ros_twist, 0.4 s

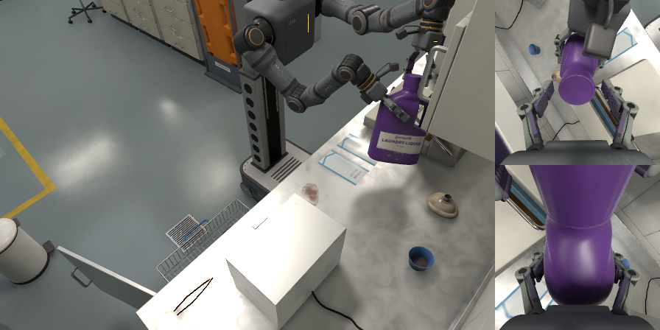R 661 -114 1117, 76 25 -60, 57 -71 41, 87. L 654 -61 1213, 14 -43 -89, -77 51 -37, 85. Camera 1003 -1028 1926, -53 40 -75, 70 71 -11

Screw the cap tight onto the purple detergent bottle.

right_twist: {linear: {x: 0.000, y: 0.000, z: 0.000}, angular: {x: 0.00, y: 0.00, z: 0.00}}
right_gripper: {position: 0.079}
left_twist: {linear: {x: -0.003, y: 0.046, z: 0.077}, angular: {x: -0.03, y: -0.06, z: 0.02}}
left_gripper: {position: 0.089}
